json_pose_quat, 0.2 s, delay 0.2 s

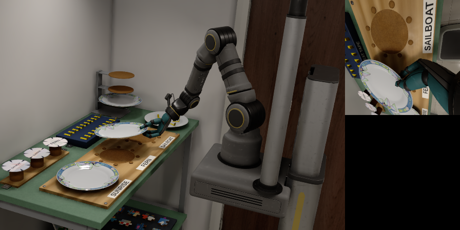R 460 -95 81, 80 59 -11, -9 -7 -99, 0, tips 13 34 105, 18 45 105, 1 44 105. Base. Camera -153 1400 731, 30 -89 -34, -94 -34 8
{"arm": {"position": [0.460, -0.095, 0.081], "rotation": [0.595, -0.665, 0.335, -0.302], "gripper": 0.000, "thumb": [0.013, 0.034, 0.105], "index": [0.018, 0.045, 0.105], "middle": [0.001, 0.044, 0.105]}, "base": [0.000, 0.000, 0.000]}

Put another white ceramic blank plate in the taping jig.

{"arm": {"position": [0.453, -0.048, 0.070], "rotation": [0.618, -0.684, 0.288, -0.257], "thumb": [0.014, 0.065, 0.087], "index": [0.016, 0.026, 0.095], "middle": [0.004, 0.032, 0.099]}}
